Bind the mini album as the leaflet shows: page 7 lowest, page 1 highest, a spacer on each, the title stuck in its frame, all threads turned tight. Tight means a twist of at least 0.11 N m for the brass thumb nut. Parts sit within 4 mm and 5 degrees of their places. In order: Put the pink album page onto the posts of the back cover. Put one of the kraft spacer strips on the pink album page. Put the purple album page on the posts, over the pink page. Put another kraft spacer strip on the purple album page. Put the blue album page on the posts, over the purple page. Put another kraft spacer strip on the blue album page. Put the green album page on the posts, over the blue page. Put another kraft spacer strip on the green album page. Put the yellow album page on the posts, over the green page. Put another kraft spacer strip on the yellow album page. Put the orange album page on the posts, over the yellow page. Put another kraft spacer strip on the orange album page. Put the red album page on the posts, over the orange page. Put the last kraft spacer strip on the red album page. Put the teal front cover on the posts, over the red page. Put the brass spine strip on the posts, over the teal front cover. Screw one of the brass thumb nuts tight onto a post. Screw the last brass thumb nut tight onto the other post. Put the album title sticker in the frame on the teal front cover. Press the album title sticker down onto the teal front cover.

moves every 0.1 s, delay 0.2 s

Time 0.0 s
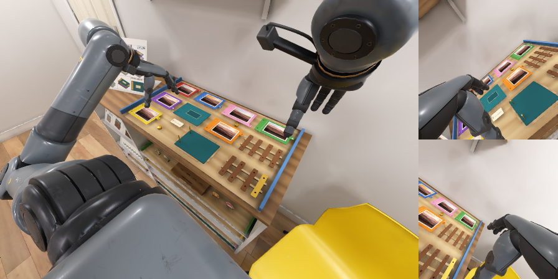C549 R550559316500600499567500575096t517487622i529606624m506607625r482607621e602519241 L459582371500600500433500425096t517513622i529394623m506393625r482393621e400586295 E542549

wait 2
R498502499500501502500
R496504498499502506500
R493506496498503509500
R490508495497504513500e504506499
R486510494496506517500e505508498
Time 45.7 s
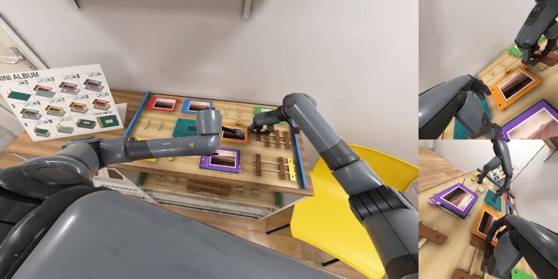C556 R555649357499600500405499531006t517529608i525559609m506545564r487542557e596597266 L507640352499600499487499401067t517495624i527412625m506411625r484411621e416599303 E519556

R451499480 L481499550
R451501480 L481500550e501487511
R452501479499501500500 L482500549e503487512
R451500479 L482499549
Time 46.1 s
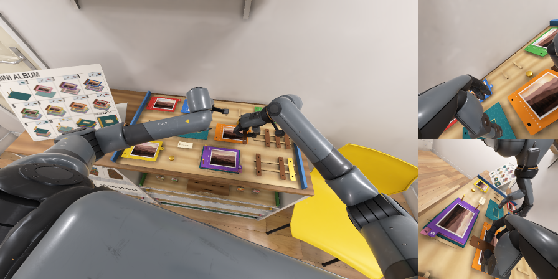C556 R536644349499600500405499531006t517529608i525559609m506545564r486542557e594601263 L499639374499600499487499401067t517495624i527412625m506411625r484411621e416594307 E519556

R451500479 L482500549
R451500479 L482504548
R452501479 L483512546
R458503482 L487518536
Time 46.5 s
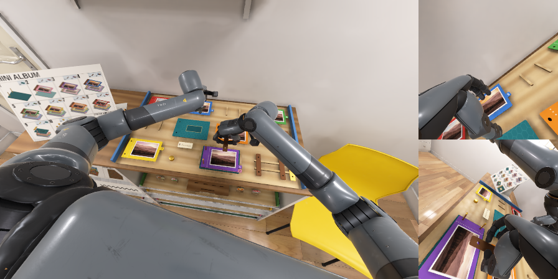C556 R515644340500600499405500532006t517529608i525559609m506545564r486542557e588605262 L491640396499600499487499401067t517495624i527412625m506411625r484411621e419589313 E519556

R468506486 L493523519
R480508491 L498522506
R491508496 L501516500
R498506498 L501508499
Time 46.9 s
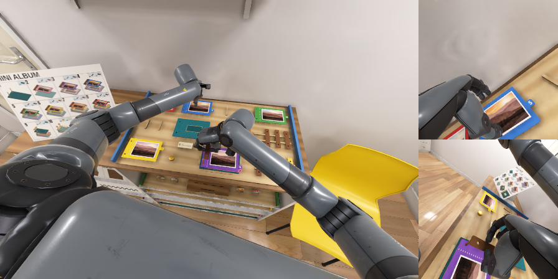C556 R497646332500600499405500532006t517529608i525559609m506545564r486542557e581609262 L485646411499600499487499401067t517495624i527412625m506411625r484411621e426589316 E519556

R500503499 L501504499
R501501500
hold
R500500500
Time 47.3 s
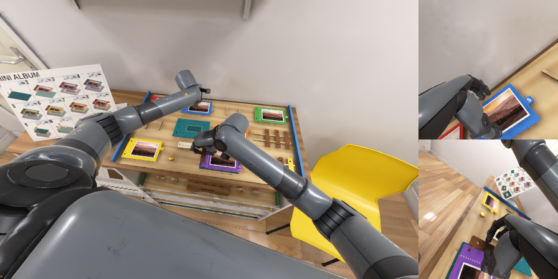C556 R494648331499600499405500532006t517529608i525559609m506545564r486542557e579610262 L485651411499600500487499401067t517495624i527412625m506411625r484411621e427591316 E519556

hold
hold
R500502500500500499500 L500505500
R499504501501500497500 L500511500
R499505501 L500514500
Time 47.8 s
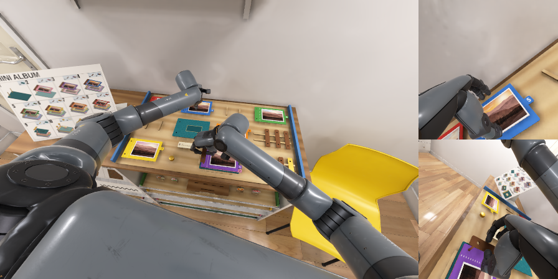C556 R495649331499600499405500532006t517529608i525559609m506545564r486542557e580610262 L485651411499600500487500401067t517495624i527412625m506411625r484411621e427591316 E519556

R500506500 L500513500
R501506499 L500509499
R501507499 L500505499
R500510500
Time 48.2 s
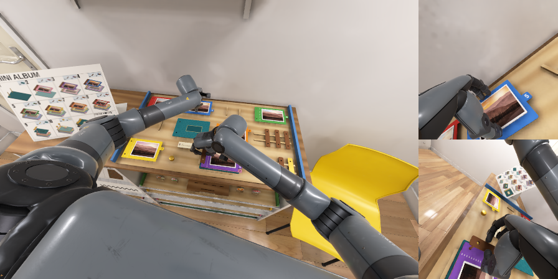C556 R495651331502600500405502532006t517529608i525559609m506545564r486542557e579610262 L485657411499600499487499401067t517495624i527412625m506411625r484411621e429593315 E519556

R500514500
R500516500
R500515500
R500510500
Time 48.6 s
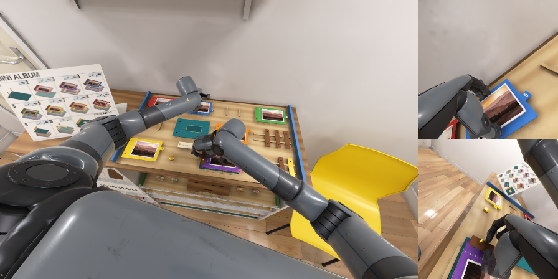C556 R495656331502600500405502532006t517529608i525559609m506545564r486542557e578611262 L485657411499600500487500401068t516495624i527411625m506411625r484411621e429593315 E519556

R500505500 Lt501499500m500501500
hold
hold
Li500501500
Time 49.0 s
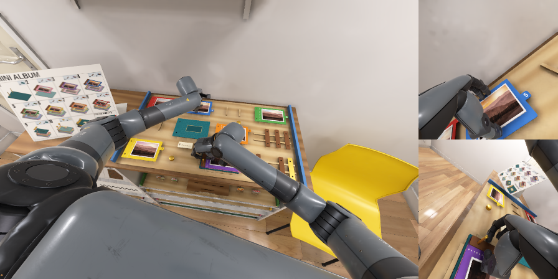C556 R494660331502600500405502531006t517529608i525559609m506545564r486542557e578612261 L485657411499600500487500401067t517495624i527411625m506411625r484411621e429593315 E519556

hold
Rt502507497i500494497 Lt500497500i500503500m500503500r500503500
Rt501502499i500498499 Lt500495500i500505500m500505500r500505500
Rt500499500i500501500
Rt500498500i500502500 Lt500495500i500505500m500505500r500505500
Rt500497500i500503500 Lt500495500i500505500m500505500r500504500
Rt500495500i501507500m500499503r500499503 Lt500499500i500501500m500501500r500504500
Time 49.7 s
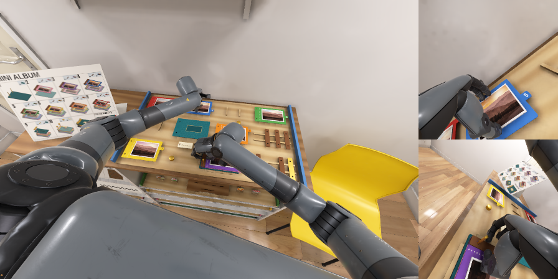C556 R494660331502600500405502532006t517529608i525559609m506545564r486542557e578612261 L485657411499600500487500401061t517492624i527415625m506414625r484415621e429593315 E519556

Rm500499507r500499505 Lt500495500i500502500m500502500r500503500
Rt500498500m500498507r500499505 Lt500489500i500504500m500503500
Ri500502500m500500506r500499506 Lt501486499i500506500m500504499
Rm500500505r500499505
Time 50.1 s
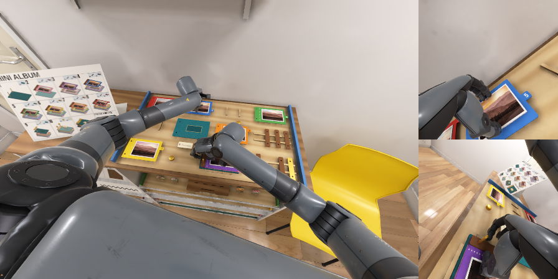C556 R494660331502600500405502532013t517525608i526565609m506544567r487541559e578612261 L485657411499600500487500401058t517491624i527418625m506415625r484420621e429593315 E519556

hold
Rr500500502 Lt501487499
hold
R500499500t500499500i500502500r500500501
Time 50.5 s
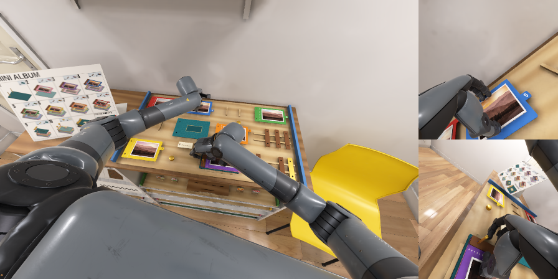C556 R495660331502600500405502532014t517525608i526567609m506543574r487540566e578612261 L485657411499600500487500401058t517490624i527417625m506414625r485421621e429593315 E519556

R500489500
R501477501
R504463502 L500498500
R511456504 L500494500
R525464509 L500485501e494492503
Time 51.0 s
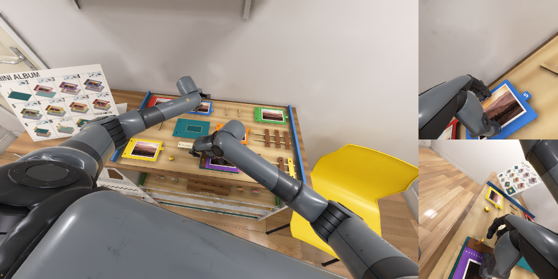C556 R495655331502600500405502532016t517524608i526569609m506543574r487540567e579611262 L485657411499600500487500401058t516490624i527417625m506414625r485421621e429593315 E519556

R540478513 L501476499
R548491516499500501500 L504467491
R551497517e519493494 L507463482
R551499517 L511473470
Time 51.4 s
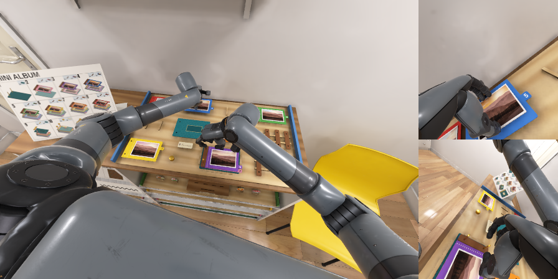C556 R505640334502600500405502532016t517524608i526569609m506543574r487540567e586606263 L485651411499600500487500401057t516490624i527417625m506414625r485421621e427591316 E519556

R550500516 L515486459
R550500517 L517496453
R551500517500499500500 L517499453
R552499517 L518501453e491506489
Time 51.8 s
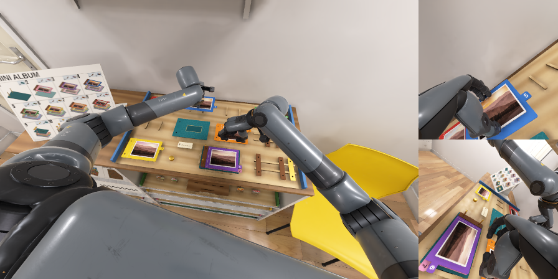C556 R527640342501600500405501531016t517524608i526569609m506543574r487540567e594603261 L490640399499600500487500401057t516490624i527417625m506414625r485421621e419589313 E519556

R551499517500500501500 L518501453
R550500517 L517501453
R549503516 L517501453
R544515514 L518502452
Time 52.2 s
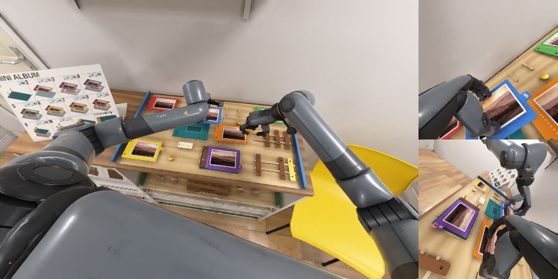C556 R549640350500600500405500531016t517524608i526569609m506543574r487540567e599598261 L497640378499600500487500401057t516490624i527417625m506414625r485421621e415593308 E519556

R536527512 L518501453
R521530507 L518501453e505511494
R507526503 L517501453e507511495
R500518500 L517500453e510513494
